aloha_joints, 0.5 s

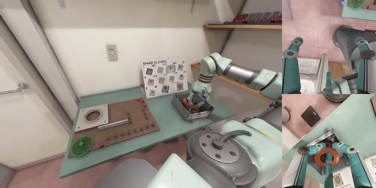R joints 74 115 -66 113 -120 121 139, 188 -588 147, -2 2 -100, 100 -2 -2, 21, tips 0 -19 147, 16 9 147, -16 9 146. L joints 131 54 -84 116 -109 148 -66, 319 265 347, 0 0 -100, 22 -98 0, 142, tips 0 82 147, 71 -41 147, -71 -41 147. Torso joints 326. Base. Head -42 36. Camera 88 -59 526, 60 -54 -59, -67 -74 0
[2.284, 0.944, -1.458, 2.022, -1.896, 2.584, -1.150, 1.00, 0.000, 0.082, 0.147, 0.071, -0.041, 0.147, -0.071, -0.041, 0.147, 1.294, 2.016, -1.148, 1.968, -2.099, 2.105, 2.431, 0.15, 0.000, -0.019, 0.147, 0.016, 0.009, 0.147, -0.016, 0.009, 0.146, 0.326, 0.000, 0.000, 0.000, -0.731, 0.628]

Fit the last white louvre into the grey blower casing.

[2.280, 0.946, -1.454, 2.027, -1.895, 2.581, -1.145, 1.00, 0.000, 0.082, 0.147, 0.071, -0.041, 0.147, -0.071, -0.041, 0.147, 1.276, 1.746, -1.064, 2.207, -2.119, 2.128, 2.196, 0.15, 0.000, -0.019, 0.147, 0.016, 0.009, 0.146, -0.016, 0.010, 0.147, 0.327, 0.000, 0.000, 0.000, -0.731, 0.628]
